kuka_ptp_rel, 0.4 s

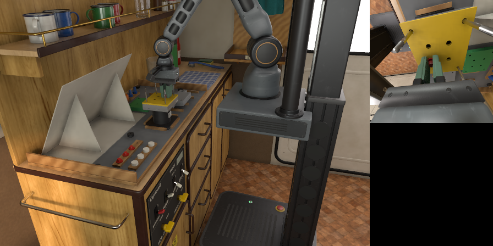R joints -18 21 125 0 34 -75, 407 115 934, 0 0 -100, 100 6 0, 11. Torso joints 537. Base. Camera -80 1121 1341, 34 -83 -44, -93 -37 -2

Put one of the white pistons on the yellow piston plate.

PTP_REL {A1 1.63, A2 -4.90, A3 -2.14, A4 0.03, A5 7.01, A6 4.61}
GRIP(7.9)
